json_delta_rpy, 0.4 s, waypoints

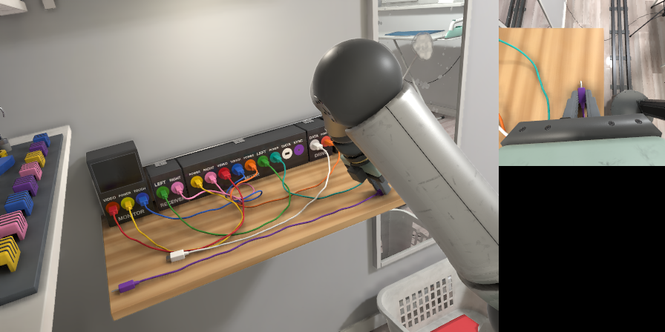R 415 -263 19, -11 -49 -87, -98 21 0, 14. Base. Camera -17 473 482, 72 -57 -40, -66 -73 -15

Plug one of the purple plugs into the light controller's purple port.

{"arm": {"position": {"x": 6.5, "y": -5.4, "z": 24.2}, "rotation": {"roll": 0.0, "pitch": -0.1, "yaw": 0.0}, "grip": 0.00}, "base": {"forward": -0.2, "left": -0.5, "turn_left": 0.0}}
